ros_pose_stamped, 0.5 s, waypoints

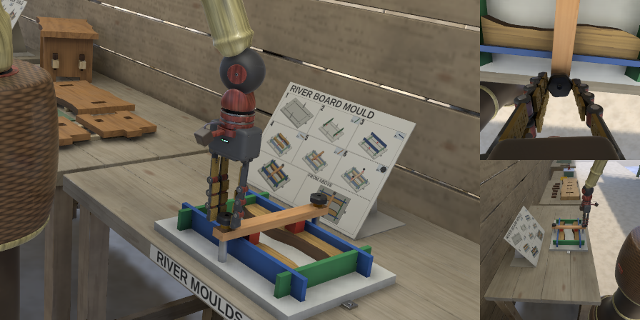R 326 -483 963, -1 0 -100, 8 -100 0, 37. Base. Camera -473 -1311 1464, 67 67 -32, 73 -67 10
pose: {position: {x: 0.3265, y: -0.4827, z: 0.9630}, orientation: {x: 0.999, y: 0.041, z: -0.004, w: 0.000}}
gripper: {position: 0.0371}
base: {forward: 0.0000, left: 0.0000, turn_left: 0.000}

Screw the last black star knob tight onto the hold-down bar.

pose: {position: {x: 0.3275, y: -0.4837, z: 0.9631}, orientation: {x: 0.867, y: -0.498, z: 0.000, w: 0.000}}
gripper: {position: 0.0327}
